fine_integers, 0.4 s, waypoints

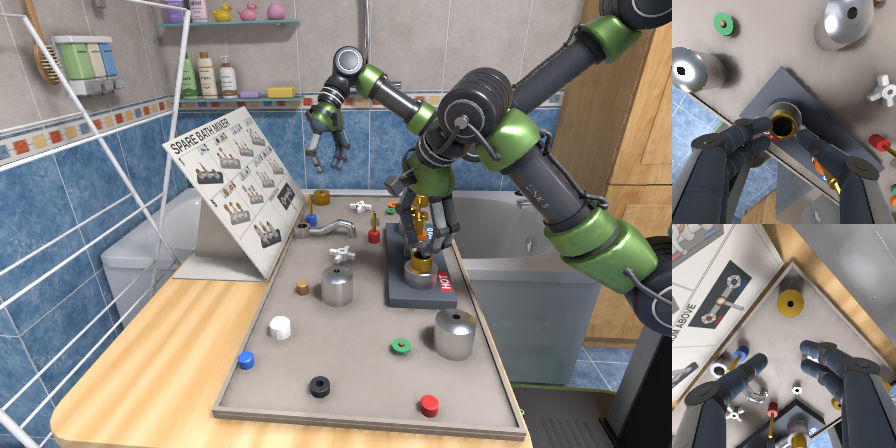R 691 -264 132, 0 0 -100, -67 -74 0, 35, tips 0 -27 145, 12 26 147, -12 26 147. L 492 85 109, 0 0 -100, 61 -79 0, 27, tips 0 22 145, 12 -22 146, -12 -22 146. Base. Camera 567 650 406, 11 -90 -43, -99 -11 -3
69140,-26440,13189,29307,-11314,-47,3530,0,-2683,14548,1152,2556,14679,-1152,2557,14679,49208,8540,10863,29685,10167,35,2696,0,2230,14486,1152,-2176,14608,-1151,-2176,14601,0,0,0

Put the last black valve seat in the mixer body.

69152,-26420,13178,29307,-11315,-50,3572,0,-2689,14578,1152,2592,14687,-1152,2592,14687,49218,8514,11175,29640,10334,31,2974,0,2326,14514,1151,-2193,14603,-1152,-2325,14704,-43,54,2
